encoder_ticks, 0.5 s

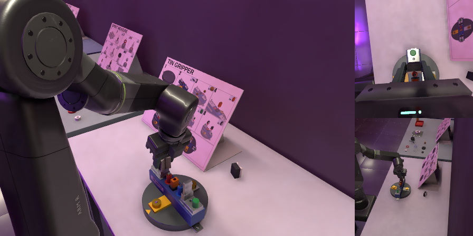R joints -31 15 99 19 57 -66, 409 208 122, 2 33 -94, 100 -4 0, 38. Torso joints 385. Base. Camera 83 -276 613, 53 68 -51, 79 -61 0
1698,2220,3171,2269,2692,1294,38,385,0,0,2048

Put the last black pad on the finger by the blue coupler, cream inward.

1705,2186,3123,2251,2760,1368,44,385,0,0,2048
